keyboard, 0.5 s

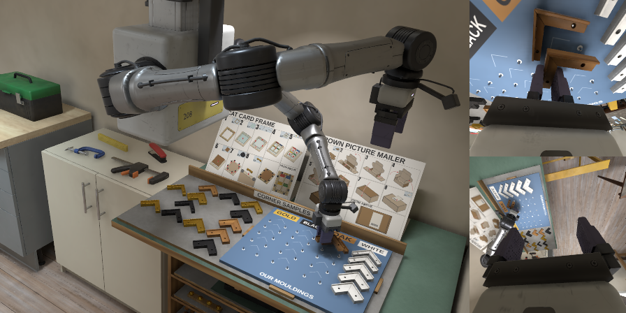R 338 313 816, 0 100 0, -53 0 -85, 94. L 354 829 1166, 0 100 0, 22 0 -98, 17. Base. Camera 902, 3 43 90, 100 -7 0

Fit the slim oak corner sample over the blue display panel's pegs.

L> d6 f7 s4 x17
